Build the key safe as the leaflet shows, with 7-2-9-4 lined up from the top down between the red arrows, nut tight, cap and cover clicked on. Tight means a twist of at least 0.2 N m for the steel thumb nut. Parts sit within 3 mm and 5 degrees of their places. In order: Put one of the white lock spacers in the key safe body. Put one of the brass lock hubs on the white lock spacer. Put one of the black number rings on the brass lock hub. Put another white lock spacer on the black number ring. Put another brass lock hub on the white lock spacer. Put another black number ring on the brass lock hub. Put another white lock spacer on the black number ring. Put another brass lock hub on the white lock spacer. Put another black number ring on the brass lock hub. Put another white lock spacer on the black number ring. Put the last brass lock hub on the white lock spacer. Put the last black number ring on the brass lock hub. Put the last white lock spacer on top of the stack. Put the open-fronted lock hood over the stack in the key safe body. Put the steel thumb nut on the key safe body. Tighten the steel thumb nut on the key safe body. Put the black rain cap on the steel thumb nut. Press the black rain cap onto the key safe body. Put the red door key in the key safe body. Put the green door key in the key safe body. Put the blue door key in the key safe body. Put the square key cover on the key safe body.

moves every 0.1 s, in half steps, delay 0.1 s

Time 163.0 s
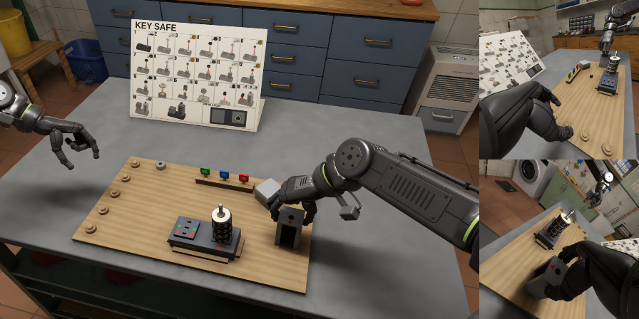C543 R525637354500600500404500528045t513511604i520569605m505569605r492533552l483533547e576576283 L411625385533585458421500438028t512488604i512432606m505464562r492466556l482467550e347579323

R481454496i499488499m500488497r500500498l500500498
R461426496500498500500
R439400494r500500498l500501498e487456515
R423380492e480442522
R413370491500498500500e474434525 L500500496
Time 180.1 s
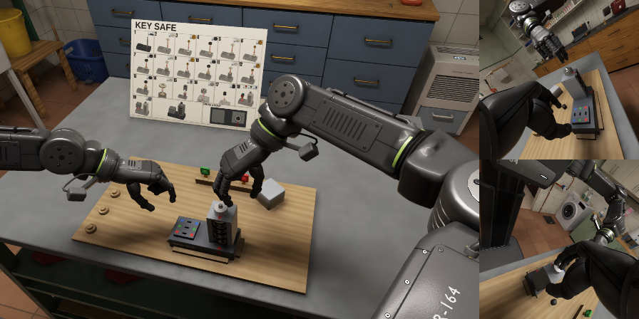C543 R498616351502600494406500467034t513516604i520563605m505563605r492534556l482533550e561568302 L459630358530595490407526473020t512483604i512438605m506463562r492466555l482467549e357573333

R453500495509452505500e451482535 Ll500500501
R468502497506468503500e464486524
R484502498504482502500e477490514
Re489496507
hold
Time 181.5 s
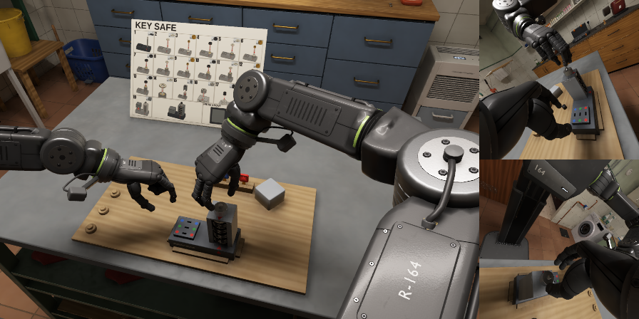C543 R490617351500600500419501441034t513516604i520563605m505563605r492534556l482533550e552564309 L459630358530595490407526473020t512483604i512438605m506463562r492466555l482467550e358573333

hold
hold
R500502498 L510508495t500498500i500502500
R500508498 L520518494t500495500i500504500
R502516498 L533534491
R502524498 L541544488t500496500i500504500
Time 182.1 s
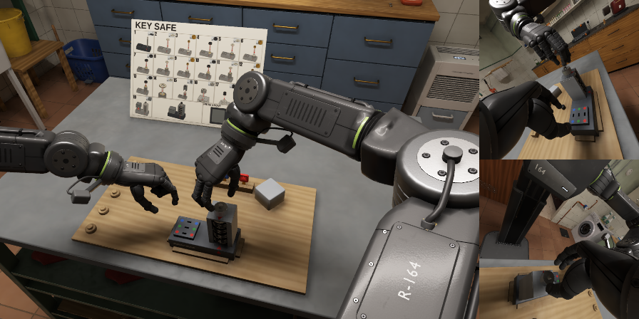C543 R490618351500600500419501441034t513516604i520563605m505563605r492534556l482533550e552565309 L462633358530595490407526473015t512480604i513441605m506463562r492466555l482467550e360573335

R504528498 L543548486t500496500i500504500
R502528498 L539542486i500504500e547508530
R502522496 L529530489t500496500i500504500e534516521
R500516496 L519520492t500497500i500504500e519524512
L510514495t500497500i500504500e507524505
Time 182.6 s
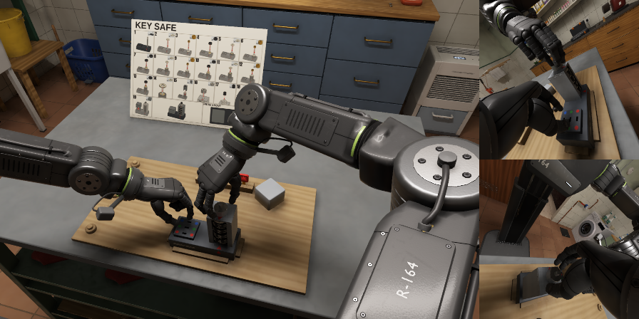C543 R490623351500600500419500441034t513516604i520563605m505563605r492534556l482533550e552567309 L469641356530595490407526473007t512475604i513446605m506463562r492466555l482467550e368574341

R500504498 L504514496t500496500i500504500e500522502
L500520498t500496500i500504500e502524502
L500524498t500496500i500504500e504522504
L500524496t500499500i500501500e506516503
L502520496t501496499i501506498r500500499e509510505
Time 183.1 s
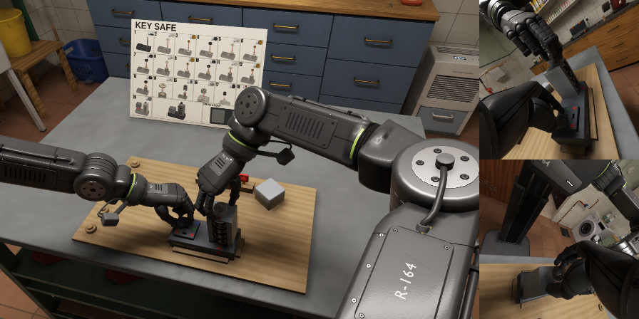C543 R490624351500600500419501441034t513516605i520563605m505563605r492534556l482533550e552567310 L469644356530595490407526473000t513467604i513451605m506463562r492466555l482467550e368578341

L502520496t501491497i502511496m500500497r500500497l500500498e509510505
Lt502488495i503516493l501500498e508508503
hold
Lm500500497r500500498l501500498
L502510498500502502500r500500498
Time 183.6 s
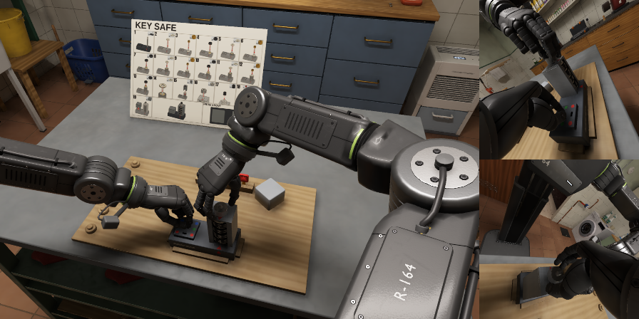C543 R490624351500600500419501441034t513516605i520563605m505563605r492534556l482533550e552568310 L469646356530595491408527473000t514461601i514455604m506463559r492466552l483467548e369579341

Lm500500497r500500498l500500498
Lt498507503i499498501m500500505r500500504l500501503
Lt499505502i499500500
Lt499499500i501507498m500500503r500500502l500500502
Lt500492497i503515494m500500497r500500498l500500498
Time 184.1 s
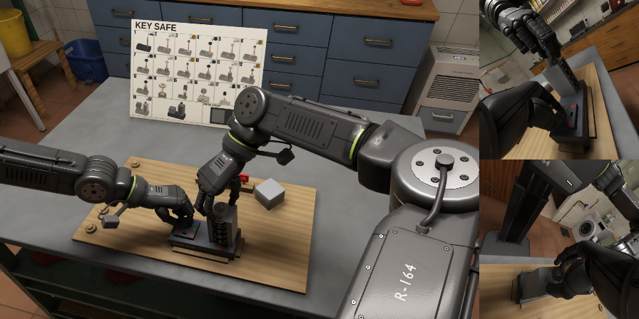C543 R490624351500600500419501441034t513516604i520563605m505563605r492534556l482533550e552568310 L469646356530595491407527474000t514461601i514453605m506463562r492466555l482468549e369578341

Lm500500497l501500498
Li502515493m500500497r500500498l501500498
Lt500491496m500500497r500500498l501499498
R502500500 Lr500500498
Lm500500497r500500498l500500498
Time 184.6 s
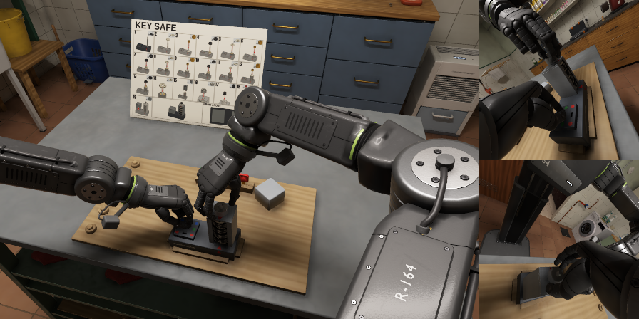C543 R490624351500600500419501441034t513516604i520563605m505563605r492534556l482533550e552568310 L469646356530595491407527474000t514461601i514454604m506463556r492466551l483467546e369579341

Lr500500498l500500498
Lm500500498r500500498
Lm500500498r500499498
R500498500500506500500t500505500i500495500m500495500 Lm500499498l500499499
R500498500500514500500
R500498500500522500500t500505500i500495500 Lr499499499
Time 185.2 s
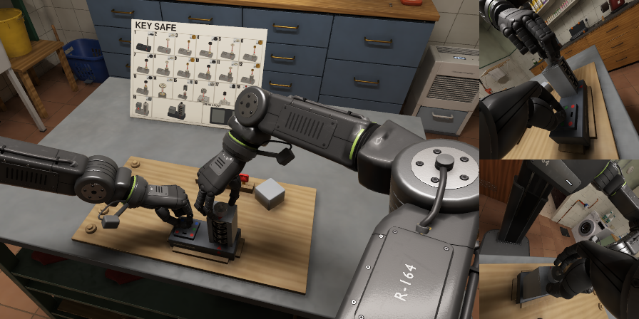C543 R490624351501600500417501444028t513519605i520560605m505559605r492534556l482533550e552568309 L469646356530595491407527474000t514461601i514454604m506462553r492466548l482466544e369579341

R502500498500526502500t500505500i500495500m500495500 Ll500499499
R502500498500544500500t500501500i500499500m500499500e526488477
R502500498500574500500t500505498i500498499m500498499r500500499l500500499 Lt500492497r500499499
R502500500500600500500t501512497i499495499m500495498r500500497l500500498e547460447
R502500498500614502500t502516495i499492498m500492497
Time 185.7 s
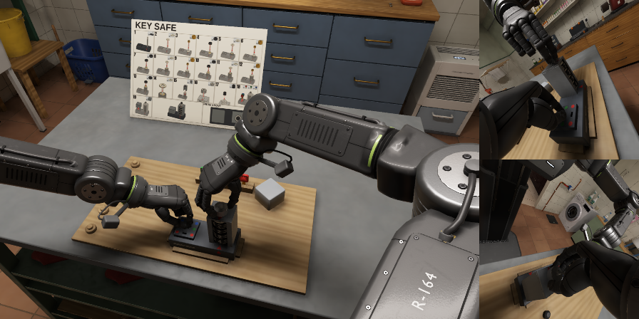C543 R490624351501600500402501480022t512523604i520557605m505557605r492534555l482533549e559565303 L469646356530595491407527474000t514461601i514454604m506462553r491464547l482465543e369578341

R502498498500620502500l501500498e525420445
R500498500502622502500t502515495i498490497m500491497r500500498l501501498e497398454 Lt498507503i499498501m499501510r500502509l500502507
R498498498502608502500r500500498 Lt499504502i500502500m499501509r500502508
R498498498502584504500r500500498l500500498 Lt499497499i501508497m500501505r500501505l501501504
R498498498500564504500t501516495i499491498r500500498l500500498e409378493 Lt501491496i503517493m500500498r500499498l501499498
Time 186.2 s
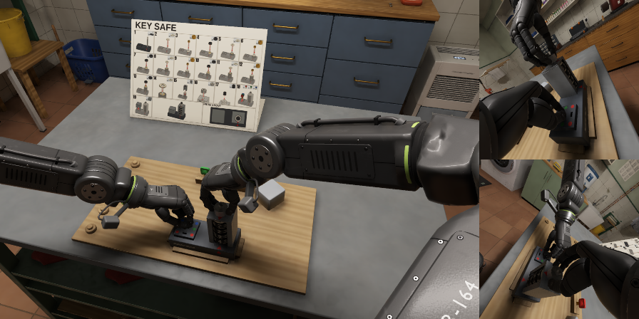C543 R490624351501600500415501553020t513524604i520556605m505556605r492534552l483534547e560549296 L469645356530595491407527474000t514461602i513452605m505463561r492466554l482467549e369579341

R500498498498554502500e413404496 Li503516493m500500497r500500498l501500498
R500498498498550500500t502517495i499492498m500493498r500500498l500500498e448448499 Lm500500497r500500498l500500498
R500500496498560500500e518522502 Lm500500497r500500498l500500498
R500500498500584500500e564580514 Lt500492497
R502498502502606500500t504516496m499491497r500501498l500501499 Lm500500497r500500498
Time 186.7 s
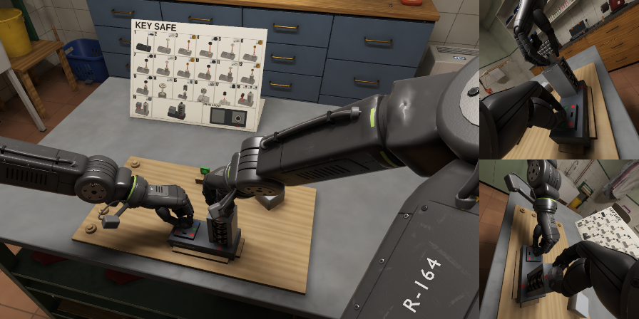C543 R490624350501600498449502586019t510525604i520556605m506557605r492534549l482534544e551537295 L469645356530595491407527474000t515460601i514453605m505463556r492466550l482466545e369579341

R502496504504620500500 Li502514494r500500498l500499498
R500498502504624500500 Lt498506502i499500500m500500507r500500505l500501505
R500498500502624500500e423496556 Lt499501500i501506498m500500506r500500505l500501505
R500500500500622500500e396476550 Lt499495498i502512495m500500503r500499502l500500502
R500500500500622500500t502516495m500493498r499501499e382466544 Lt500493497i503515494m500500497r500500498l501500498
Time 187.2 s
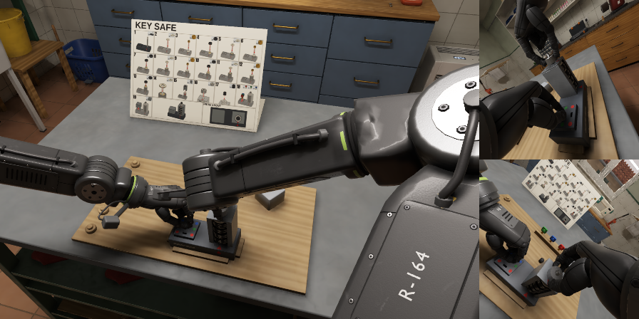C543 R490624351499600500533501594020t513523605i520556605m505555605r492535547l482535543e543541304 L469645356530595491407527474000t515461601i514453605m505463560r492466554l482467549e369578341

R500498500500602498500 Lt500491496i503516493m500500497
R500498500500564498500 Lm500500497r500500498l501499498
Rt502515495i499493498m500494497r500501500 Lm500500497r500500498l500500498
Lr500500498
Ri499494498m500495497 Lm500500498r500500498l500500498
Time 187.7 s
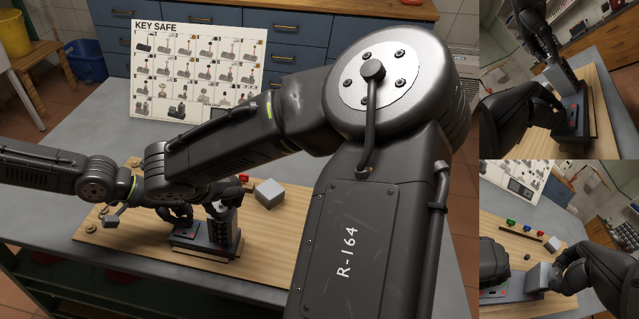C543 R490624351500600500571500571020t512523604i520555605m504555605r491536547l482535543e531538309 L469646356530595491407527474000t515460601i516453605m505463556r492466550l482466545e369578341

R502498498500502500500t504516495m500494498 Lm500499498r500499498
Rt504517495i498493498
Rm500493498 Ll500499499
Rt502513496i499494498m500495498 Lr499499499
R502498500500498500500t500504499i500498499m500498499
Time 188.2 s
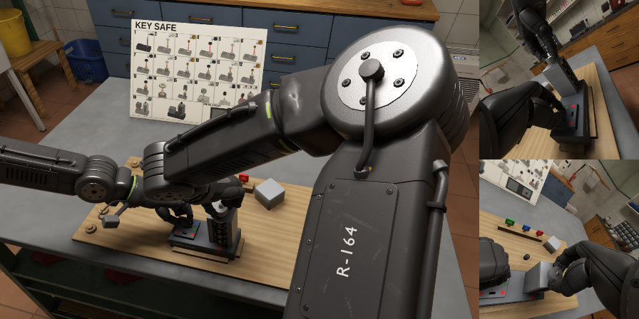C543 R490624351500600500571500570020t513523604i520556605m504555605r491536547l482535543e531538309 L469646356530595491407527474000t515460601i516453605m505462553r492465548l482466543e369578341

R502498500500494500500t499499500i501500500m500501500 Ll500499500
R502500500500478500500t500499500i500501500m500502500 Lr500499499
R502500498500460500500t500499500i500502500m500503500e525494486
R502500498500426500500t500498500i500503500m500503500
R502498498500396500500t500497500i500504500m500504500e576500458
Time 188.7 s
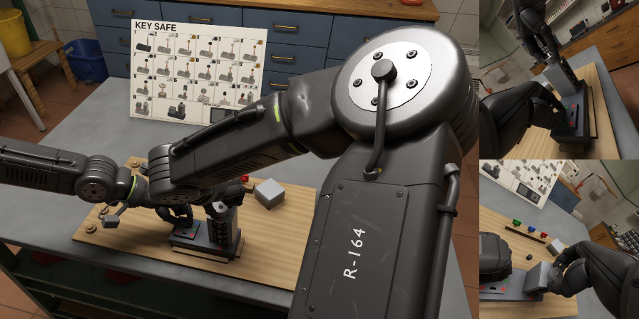C543 R490624351500600500555500583026t513520605i520558605m504558605r491536547l482535543e535538307 L469646356530595491407527474000t514460601i516453605m505462553r491464547l482465543e369578341

R502500496500376500500t499497500e606522451
R504498496500366500500e619542446
R504498496500364502500t500499500r500500501l500499502e619562448
R504500498500366502500i500501500m501500500r500500503l500499503e600558452
R504500500502376504500r500499503l500499502
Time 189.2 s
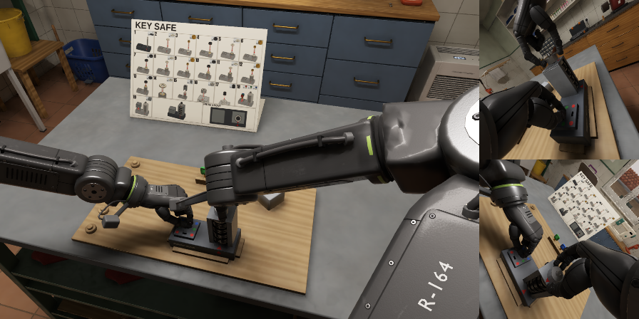C543 R490624351501600498475502597031t512517604i520561605m504561605r491536548l482534544e552543299 L469646356530595491407527474000t514460601i516453605m505462553r491464547l482465543e369579341

R502498502502388504500r500498506l501499504e546550481
R500496504502392504500e550590495
R500496504502388504500l501500503
R504498500500378504500m500501500r500500502
R502498498498370504500l500500501
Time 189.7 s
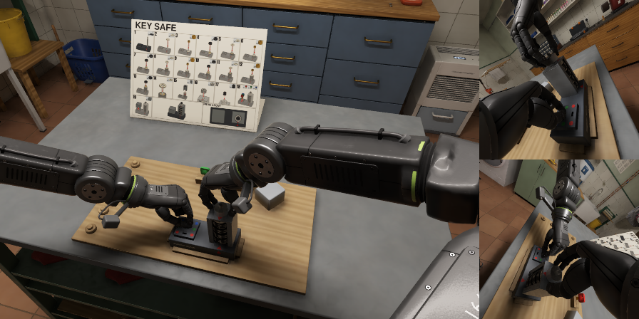C543 R490624351502600500411502546032t512517604i520561605m505561605r492534554l482533549e564557295 L469646356530595491407527474000t514460601i516454605m505462553r491464547l482465543e369578341

R500500498498366504500l500500501e463578558
R498500498498364504500e439548570
R498498498498376504500e428516567
R496498496498414502500
hold
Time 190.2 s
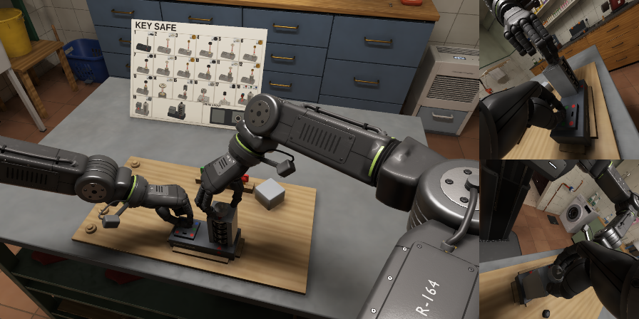C543 R490624351500600501412500452032t512517604i520562605m505562605r492534555l482533550e555571308 L469646356530595491407527474000t514460601i516454605m505462553r491464547l482465543e369579341

R500498498
hold
hold
R500500498500502500500t500501500m500499500
R500500498500506500500t500505500i500496500m500495500
R500500498500514500500
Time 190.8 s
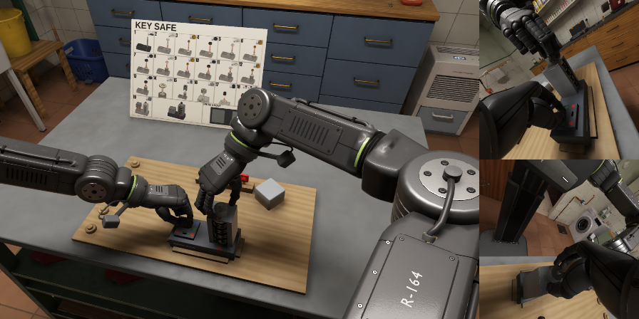C543 R490624351500600500415500447031t512518604i520562605m505562605r492534555l482533550e554571309 L469646356530595491407527474000t514460601i516454605m505462553r491464547l482465543e369579341

R502500498500526500500t500505500i500496500m500495500
R502500498500556500500t500504500i500496500e533488471
R502500498500586500500t500499500i500496500m500501500
R502498498500610500500t501503499i499499500m500497499e553462443
R502498498500618502500t501509497i499496499m500494498r500500499l500500499
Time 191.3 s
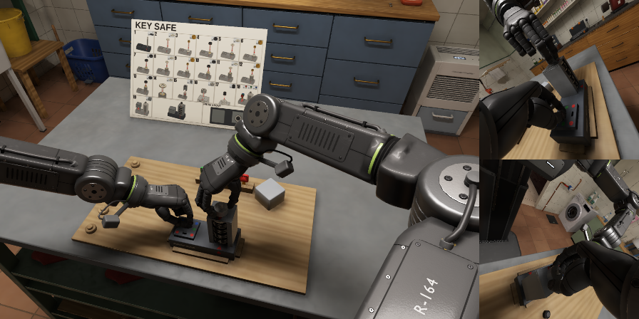C543 R490624351501600500402501480023t512522605i521557605m505558606r492534555l482533550e561568302 L469646356530595491407527474000t514460601i516454605m505462553r491464547l482465543e369579341

R500498498502622502500t502516495i498493498m500491497r500500498l500500498e525420447
R500498498502620504500t501516495i499492498m499491497l501500498
R498498496502610504500i498491498m499491497r500500498l501500498e461368474
R500498496500596504500t501516495r500500498l501500498e448384487
R500498496498588502500m500493497r500500498e468442499
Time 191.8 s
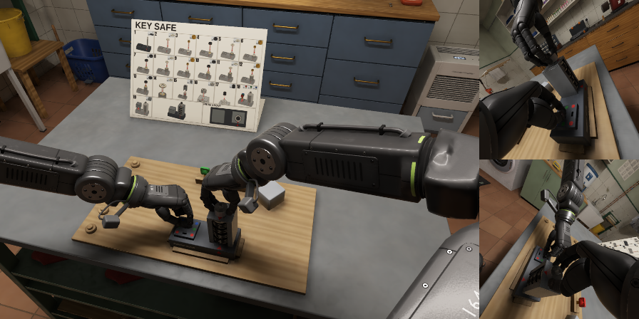C543 R490625351501600501420501560020t513524604i520556605m505556605r492534553l483533547e559547294 L469646356530595491407527474000t514460601i516454605m505462553r491464547l482465543e369579341

R500498498498598500500i499492498r500500498l500500498
R500498500502610500500
R500498500504620502500m500491497r500500498l500500498
R500498502504622502500
R500498502502622500500e421488556
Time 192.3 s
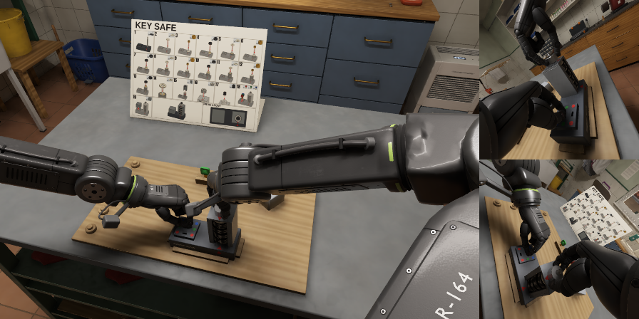C543 R490625350500600499482501598020t512525604i520557605m505556605r492534550l482533545e554546299 L469646356530595491407527474000t514460601i516454605m505462553r491464547l482465543e369578341

R500498500500622498500t501516495m500492497r500501498l500501499e391460553
R498498500500622498500e357432542
R500498500502614498500e362440532
R500498500502580498500
R502498498500544498500
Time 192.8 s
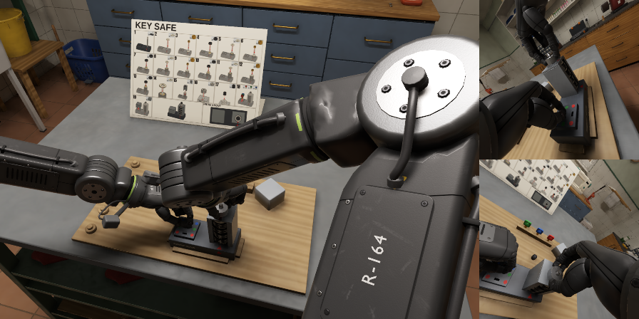C543 R490624351499600500562500578020t511524604i520556605m505556605r492535548l482534544e531537307 L469646356530595491407527474000t514459601i516453605m505462553r491464547l482465543e369579341

Rt503517495i499494498r500501499l500501499
hold
hold
Rt503516495
R502498498500498500500t501508498i499497499m500497499
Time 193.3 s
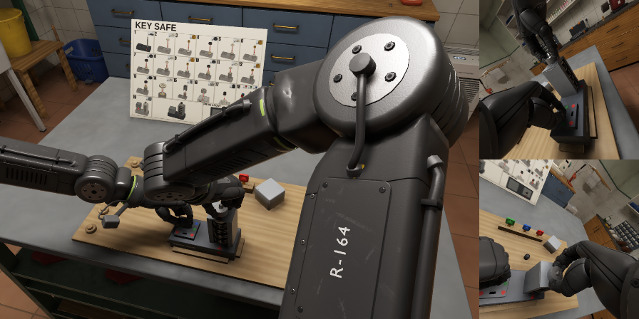C543 R490624351500600500571500570020t511524604i520556605m505556605r492536547l482535543e529537308 L469646356530595491407527474000t514459601i516454605m505462553r491464547l482465543e369579341

R502498500500494500500t500499500i500500501m500501500
R502498500500480500500i500501500
R502500498500460500500t500498500i500501500m500501500
R502500498500426500500t500499500i500502500m500502500e552496475
R502500498500396500500t500497500i500504500m500504500
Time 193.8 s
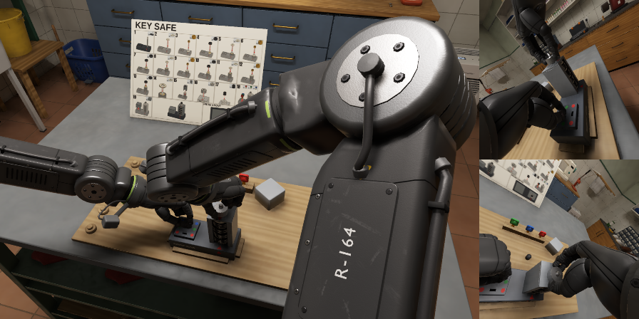C543 R490624351500600500560500580024t511521604i520557605m505557605r492536547l482535543e533536306 L469646356530595491407527474000t514459601i516454605m505462553r491464547l482465543e369579341

R502498498500376500500t500497500e616532454
R504498496500368502500t499497500e634558451
R504498498502366502500t500498500r500499502l500499501e628572449
R506500497502368502500t501499500r500499503l500499503e604568454
R504500498502378502500r500497504l500498505e567550465
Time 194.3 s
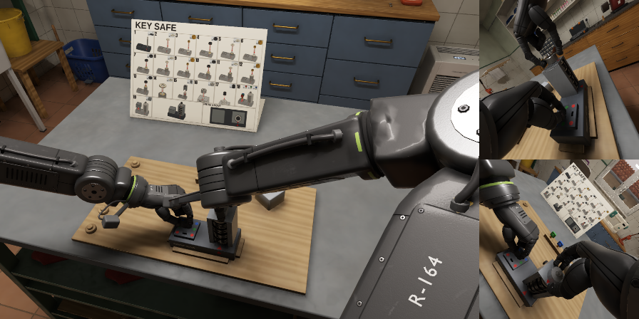C543 R490624350501600499476501597031t511518604i520561605m505561605r492535548l482535543e556545297 L469646356530595491407527474000t514460601i516454605m505462553r491464547l482465543e369578341

R502498502502388504500r500499505e550552479
R500498504502394504500l500500503e546580494
R500496504500390504500r500501503l500500502
R502498502500384504500r500500502
R500498500498374504500r500500502l501499502
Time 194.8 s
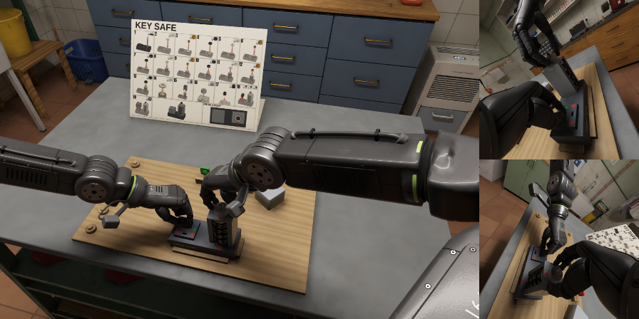C543 R490625351503600500412502548031t512518604i520561605m505561605r492534554l482533548e565561296 L469646356530595491407527474000t513460601i516454605m505462553r491464547l482465543e369578341

R498498498498368504500e467578555
R498498498498366504500i499501500
R498498498498372504500e428520569
R498498498498408502500
R498498498498450500500
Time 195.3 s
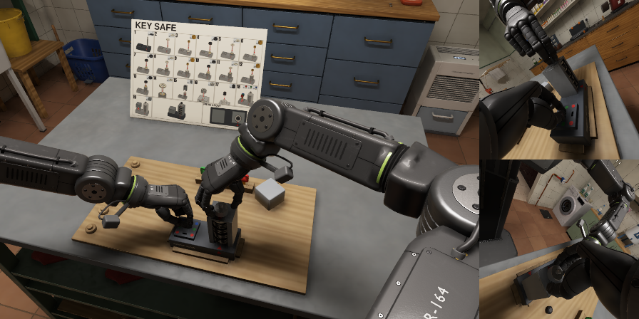C543 R490624351500600501409500459032t512518604i520562605m505561605r492534555l482532550e556572307 L469646356530595491407527474000t513460601i516454605m505462553r491464547l482465543e369578341

hold
hold
hold
R500500498500502500500t500502500i500497500m500497500
R500500496500504500500t500505500i500495500m500495500
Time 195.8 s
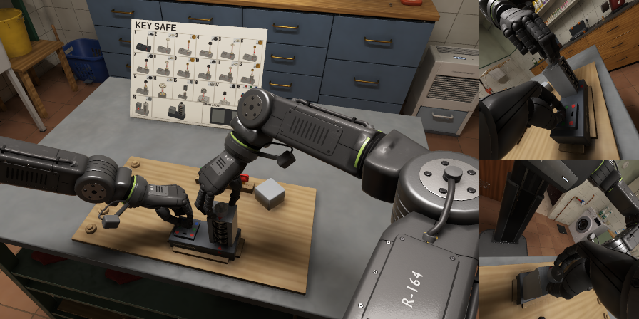C543 R490624351500600500415500447031t512518604i519562605m505561605r492534555l482532550e554571309 L469646356530595491407527474000t513459601i516454605m505462553r491464547l482465543e369578341

R500500496500512500500
R500500498500526500500t500504500i500495500m501495500
R502500498500556500500i500498500m501500500e533488471
R502500500500588500500t501506499i500497499m500497499r500500499l500501499
R502500498502610500500t502513496i499495498m499494497r500500497l500500498e551456443
